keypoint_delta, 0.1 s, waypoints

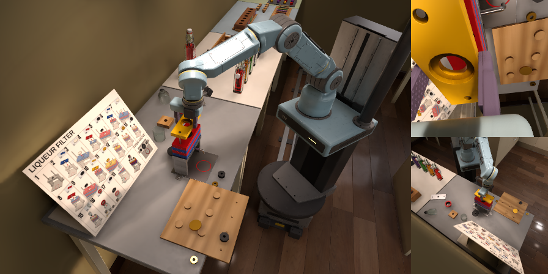R -33 627 721, 0 100 1, 94 0 -35, 55. Base. Camera 1689, 1 69 72, 100 -1 0

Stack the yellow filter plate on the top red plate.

R500522500509500496491500504 B500500500
